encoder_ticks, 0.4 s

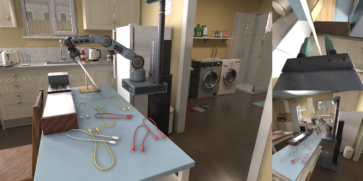R joints 26 51 46 -20 95 61, 539 -308 284, -33 -22 -92, 94 2 -35, 40. Torso joints 527. Base. Camera 658 1391 472, -37 -89 -28, -92 38 1
2347,2626,2574,1818,3130,2740,40,527,0,0,2048

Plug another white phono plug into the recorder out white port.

2348,2627,2604,1805,3131,2741,34,527,0,0,2048
